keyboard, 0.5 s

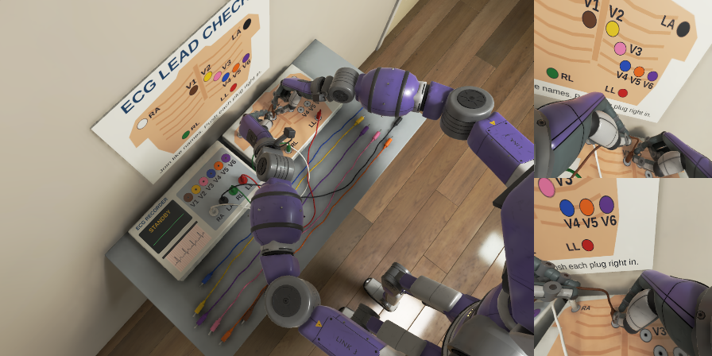R 23 982 510, -51 78 -36, -57 0 82, 0, tips 20 38 122, 16 58 125, 7 45 64, -10 42 57. L -11 905 453, 34 62 71, 90 0 -44, 0, tips 15 -39 125, 17 -51 126, 6 -45 62, -10 -43 55. Base. Camera 1054, -1 96 29, 100 1 0

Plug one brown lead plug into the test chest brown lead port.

R> r1 z5 thumb -3 -2 1 index -1 3 0 middle -1 -1 8 ring 0 -2 6
